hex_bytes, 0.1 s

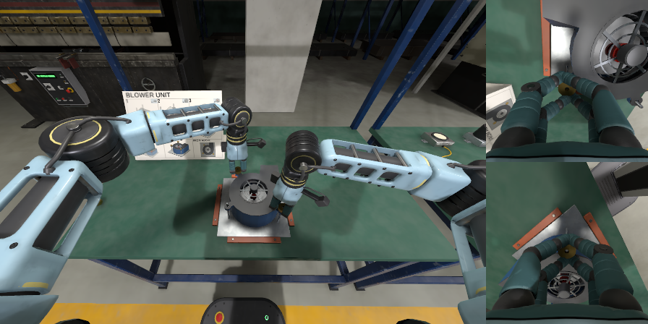R 119 441 239, 0 100 0, -60 0 -80, 0, tips 19 -1 128, 19 6 131, -19 6 132, -19 -2 130. L -19 440 389, 0 100 0, 8 0 -100, 0, tips 19 -1 127, 19 -8 133, -19 1 128, -19 8 132. Base. Head 0 46. Camera 550, 0 72 69, 100 0 0

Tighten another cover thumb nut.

7FD7FF7F47FD7DFACCFFF80072688D8008F79018008F4900800701900800800800802818ACEFFF8008D988D80070090D80070D8F38008F3900800800800800800
